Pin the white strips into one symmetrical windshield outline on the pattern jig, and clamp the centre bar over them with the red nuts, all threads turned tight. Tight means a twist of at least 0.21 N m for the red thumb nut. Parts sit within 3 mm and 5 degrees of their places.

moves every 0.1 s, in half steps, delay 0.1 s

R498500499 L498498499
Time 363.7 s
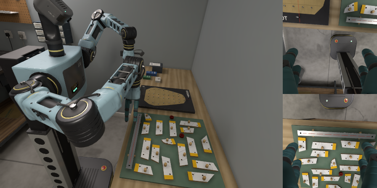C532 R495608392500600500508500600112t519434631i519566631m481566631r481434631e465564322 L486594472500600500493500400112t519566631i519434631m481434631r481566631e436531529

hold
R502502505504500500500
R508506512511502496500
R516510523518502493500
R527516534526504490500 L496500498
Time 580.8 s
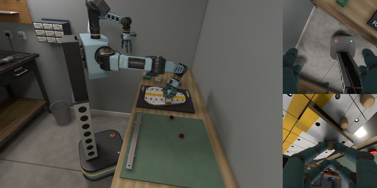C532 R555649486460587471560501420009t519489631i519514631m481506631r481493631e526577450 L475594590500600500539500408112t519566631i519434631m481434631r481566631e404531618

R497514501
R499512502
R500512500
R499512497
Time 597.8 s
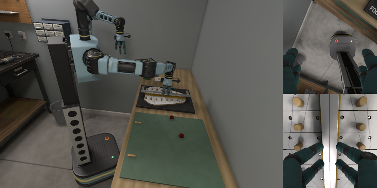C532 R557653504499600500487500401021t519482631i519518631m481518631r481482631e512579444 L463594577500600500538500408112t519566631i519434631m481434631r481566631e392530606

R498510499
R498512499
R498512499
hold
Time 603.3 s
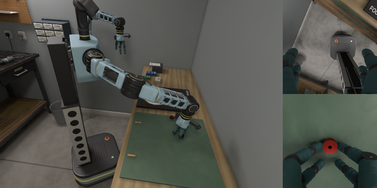C532 R563661407494600506437501423023t519481631i519520631m481517631r481483631e494580397 L463594577500600500538500408112t519566631i519434631m481434631r481566631e392530606

Rt500515494i500477490m500481491r500519491
Rt500514495m500487494r500513494
Rt500515495i500477491m500491496r500509496
R497498501
R497494501
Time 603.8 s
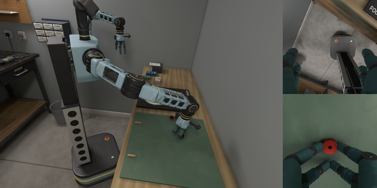C532 R563661407494600506437501423020t519483630i519519631m481506626r481494626e494580397 L463594577500600500538500408112t519566631i519434631m481434631r481566631e392530606

R497488501
R497476501
R497464501
R498450499
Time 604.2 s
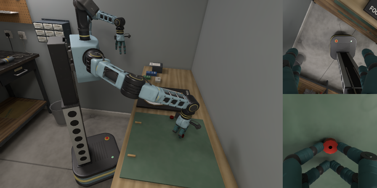C532 R563659407494600506437501423020t519483630i519519631m481506627r481494627e493579397 L463594577500600500538500408112t519566631i519434631m481434631r481566631e392530606

R498444499
R497442501
R497448503499498502500
R488448512499488502500
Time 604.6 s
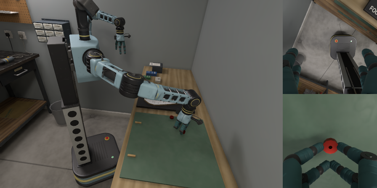C532 R563650407494600506437501423020t519483630i519519631m481506627r481494627e492577395 L463594577500600500538500408112t519566631i519434631m481434631r481566631e392530606

R481448527499472502500
R465460550500446500500e484482486 Le502502501
R452476568500424500500
R440492591500398500500
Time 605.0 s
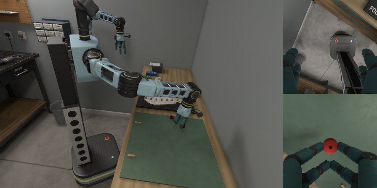C532 R561643410493600504448500414020t519483630i519519631m481506627r481494627e490575393 L463594577500600500538500408112t519566631i519434631m481434631r481566631e392530606

R430498607501380503500
R430500618501368503500t500513495i500476490
R431498620501364503500
R435498622502364501500
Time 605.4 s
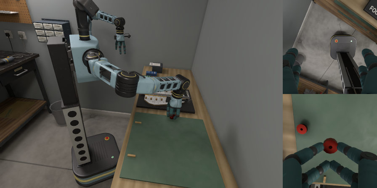C532 R549642429492600498520499402020t519483630i519519631m481506627r481494627e489574392 L463594577500600500538500408112t519566631i519434631m481434631r481566631e392531606

R437500623502364501500
R439500626502364501500e538492537 Le500500500
R442500630501362503500e546486549
R445498633501362503500
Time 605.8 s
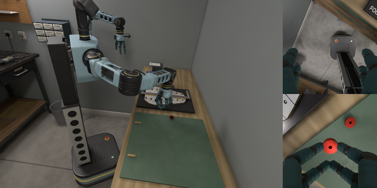C532 R539642450496600493584499446020t519483630i519519631m481506627r481494627e494573397 L463594577500600500538500408112t519566631i519434631m481434631r481566631e392531606

R446500636501364503500
R446500640502364501500
R446500645502364501500
R445498648502364501500
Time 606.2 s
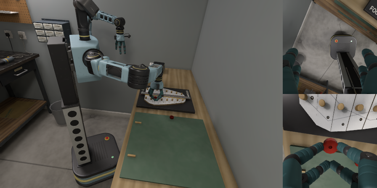C532 R531642470501600491599500514020t519483630i519519631m481506627r481494627e501572406 L463594577500600500538500408112t519566631i519434631m481434631r481566631e392531606

R443500648502366501500
R445500638502378501500e538494607
R450502622502392501500
R459510596502418501500
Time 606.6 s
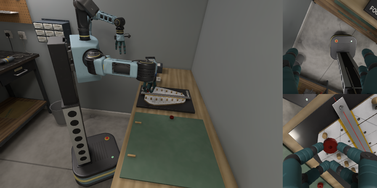C532 R522642497507600495554501584020t519483630i519519631m481506627r481494627e510571428 L463594577500600500538500408112t519566631i519434631m481434631r481566631e392531606

R470522568502440501500
R483524538502466501500
R493520516
R497512503
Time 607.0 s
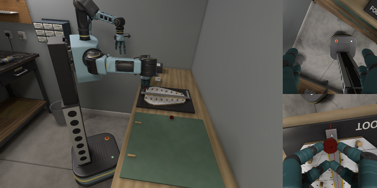C532 R517645509508600497523501597020t519483630i519519631m481506627r481494627e512573436 L463594577500600500538500408112t519566631i519434631m481434631r481566631e392531606

R498506499
hold
hold
R499500497
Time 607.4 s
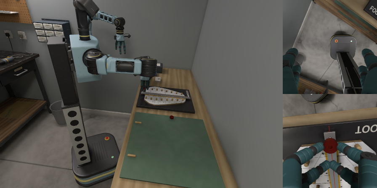C532 R517647509508600498522501597020t519483630i519519631m481506627r481494627e512573436 L463594577500600500538500408112t519566631i519434631m481434631r481566631e392531606

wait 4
R499500497
hold
Ri500475489
hold
hold
R497506497503500499500
R497512497
R497514497503500499500
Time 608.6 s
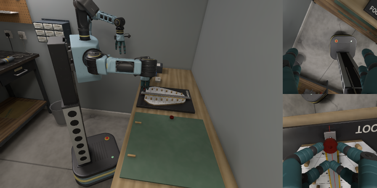C532 R517647509508600498522500597020t519483630i519519631m481506627r481494627e512574435 L463594577500600500538500408112t519566631i519434631m481434631r481566631e392531606

R496512498
R498512499
R498514499
R499514497
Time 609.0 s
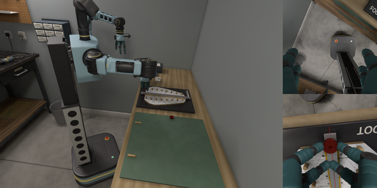C532 R517650509508600499522499597020t519483630i519519631m481506627r481494627e512575435 L463594577500600500538500408112t519566631i519434631m481434631r481566631e392531606

R499514497
R499512497
R498510499
hold
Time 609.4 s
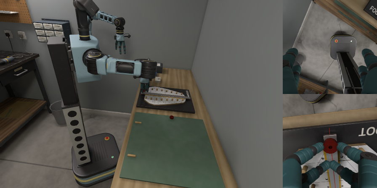C532 R517652509508600499522499597020t519483630i519519631m481506627r481494627e512576435 L463594577500600500538500408112t519566631i519434631m481434631r481566631e392531606

hold
hold
R497502497501506498500
R498500495501518498500
R495500491500540500500
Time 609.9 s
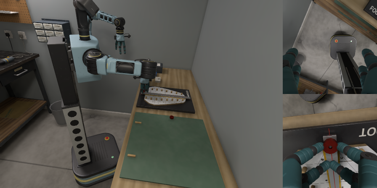C532 R517653509509600499523499597020t519483630i519519631m481506627r481494627e512576436 L463594577500600500538500408112t519566631i519434631m481434631r481566631e392531606

R494500489500566500500
R489502486500598500500
R485502485500622500500
R480500487500638500500e500508504
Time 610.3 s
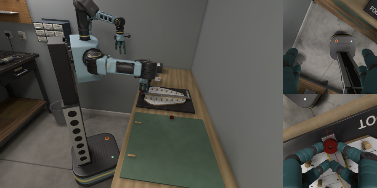C532 R516653507508600496561499579020t519483630i519519631m481506627r481494627e512577435 L463594577500600500538500408112t519566631i519434631m481434631r481566631e392531606

R476500489500646500500e500506504
R474502495500648500500
R474502499500648500500
R476500505500648500500
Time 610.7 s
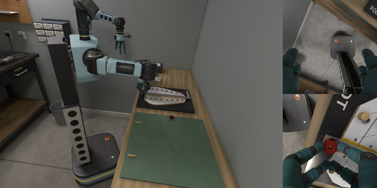C532 R513653506503600492599499517020t519483630i519519631m481506627r481494627e512578436 L463594577500600500538500408112t519566631i519434631m481434631r481566631e392530606

R476500509500648500500
R481502513500648500500
R484502517500648500500e499512506
R487502518500648500500e499510502
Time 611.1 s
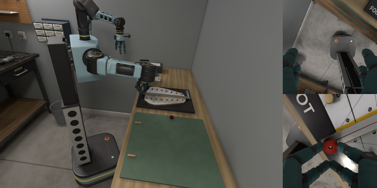C532 R509653507495600493569498428020t519483630i519519631m481506627r481494627e512581436 L463594577500600500538500408112t519566631i519434631m481434631r481566631e392530606

R493500521502648501500e499508502
R497500523502648501500
R502500521502648501500
R506502520502648501500
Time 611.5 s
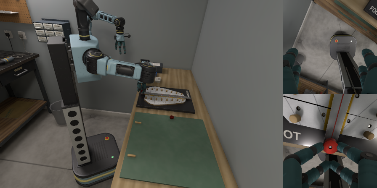C532 R508653511492600500489499401020t519483630i519519631m481506627r481494627e511583436 L463594577500600500538500408112t519566631i519434631m481434631r481566631e392531606

R512502518500648500500
R516502514500648500500
R517502510500648500500e499506497
R520500504502648501500e499504493
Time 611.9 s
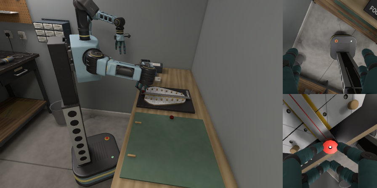C532 R510653514494600506417499444020t519483630i519519631m481506627r481494627e511584435 L462594577500600500538500408112t519566631i519434631m481434631r481566631e392531606

R522500501503648499500e499504493
R521500496503648499500e498506490
R519502491500648500500e498508495
R517502486500648500500e498508495
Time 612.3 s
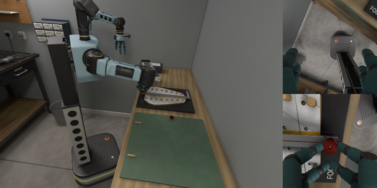C532 R514653514501600509404499527020t519482630i519519631m481506627r481494627e511585434 L463594577500600500538500408112t519566631i519434631m481434631r481566631e392531606

R514502482500644500500
R510500483501624498500
R505500485501596498500
R502500490501558498500
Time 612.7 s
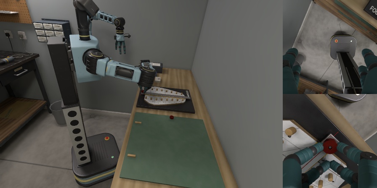C532 R517653512507600505453499588020t519483630i519519631m481506627r481494627e511586433 L463594577500600500538500408112t519566631i519434631m481434631r481566631e392531606

R501502494
hold
R499502497500502500500
hold
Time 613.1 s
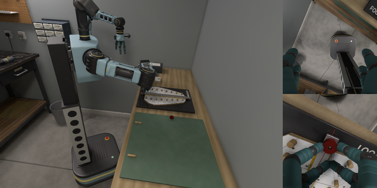C532 R517653511508600504469499595020t519483630i519519631m481506627r481494627e510587433 L462594577500600500538500408112t519566631i519434631m481434631r481566631e392531606

hold
R499500497500498500500t500507498i500487495m500495498r500505498
R499500497500496500500t500499500i500500501m500499500r500499500
R498500499500488500500t500498500i500502500m500502500r500498500
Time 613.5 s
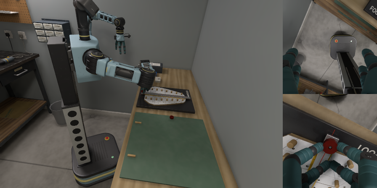C532 R517653511507600504470499595021t519482630i519520631m481506627r481494627e510587433 L463594577500600500538500408112t519566631i519434631m481434631r481566631e392531606

R497500501501478498500t500496500i500504500m500504500r500496500
R496500505501456498500t500493500i500506499m500512501r500489501
R494496508500432500500t500493501i500506500m500514503r500487503
R488494512498400499500t500497500i500503500m500513503r500487503
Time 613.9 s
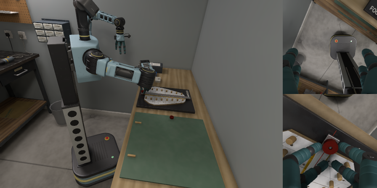C532 R516653512507600505450499586034t519475631i519525631m481515628r481485628e510587433 L463594577500600500538500408112t519566631i519434631m481434631r481566631e392531606

R484494512498376499500t500499500m500509502r500491502e504482506
R480494511499360497500i500499500m500506502r500494502
R477496507501354498500
R477496503500352500500
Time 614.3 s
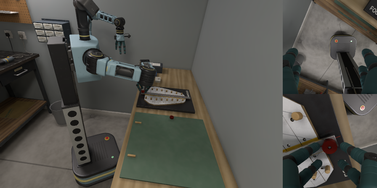C532 R513652514502600508404500527035t519475631i519526631m481524631r481476631e511584434 L463594577500600500538500408112t519566631i519434631m481434631r481566631e392530606

R477498498500352500500
R479498493500352500500m500501500
R481498489500352500500
R482498486500352500500
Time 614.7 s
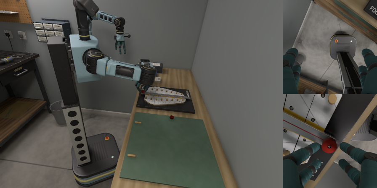C532 R510652514496600507412500453035t519474631i519525631m481525631r481475631e511584434 L463594577500600500538500408112t519566631i519434631m481434631r481566631e392531606

R484500482500352500500
R490500478500352500500e502488501
R495500478500352500500e502488505
R499498478500352500500e502488505
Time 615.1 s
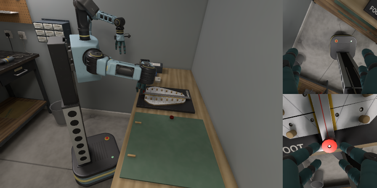C532 R508652510492600501490500401035t519474631i519525631m481526631r481475631e511582435 L463594577500600500538500408112t519566631i519434631m481434631r481566631e392531606

R503498477500352500500e502488505
R508498477500352500500
R511500481499352502500
R514500484499352502500
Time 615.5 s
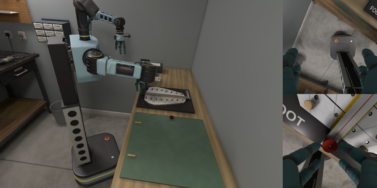C532 R509652507494600494570500428035t519474631i519525631m481526631r481475631e512580435 L463594577500600500538500408112t519566631i519434631m481434631r481566631e392531606

R518500488500352500500
R520498494500352500500
R521498498500352500500
R519498502500354500500e501488507
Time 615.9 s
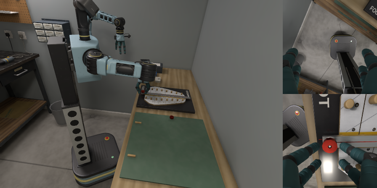C532 R513652506500600492600500507035t519474631i519525631m481526631r481475631e512579436 L463594577500600500538500408112t519566631i519434631m481434631r481566631e392531606

R517500506500354500500e501486503
R515500511500352500500e501488503
R511500514500356500500e501488507
R510498513500376500500
